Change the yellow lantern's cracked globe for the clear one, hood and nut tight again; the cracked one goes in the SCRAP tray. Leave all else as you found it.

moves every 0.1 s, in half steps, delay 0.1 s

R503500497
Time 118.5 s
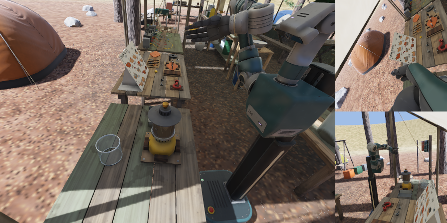C539 R524524405403517484490530595096t515488623i521606624m504606625r487607622l472604602e588508466

B500500495
B501502483
B503504466
B504505451
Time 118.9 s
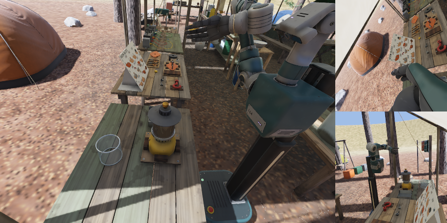C539 R525524409402517487493530595096t515488623i521606624m504606625r487607622l472604602e590508467

B505506440
B506506433
B506507430
B506507432
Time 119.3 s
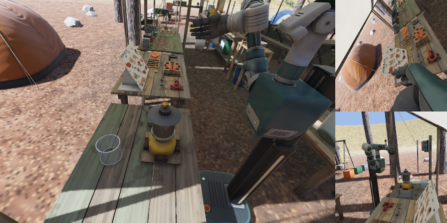C539 R529524424402517505510530595096t515488623i521606624m504606625r487607622l472604602e603508470

B505506439
B504505451
B503503465
B502502481
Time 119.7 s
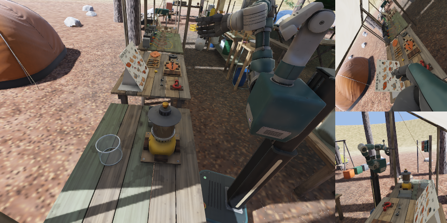C539 R536524438404517522526530592096t515488623i521606624m504606625r487607622l472604602e618508471

hold
hold
R502498496
hold
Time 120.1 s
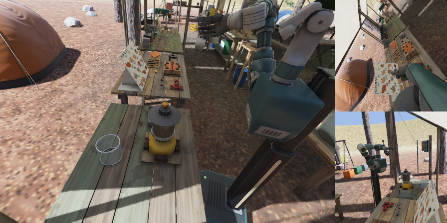C539 R537524440404517524528530591096t515488623i521606624m504606625r487607622l472604602e621508471

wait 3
Ri501500500r500492501l500499501
Ri502500500m501500500r500462496l502480507
Rm502500500r502437471l505448499
Ri502500500m502500500r502445450l507437472
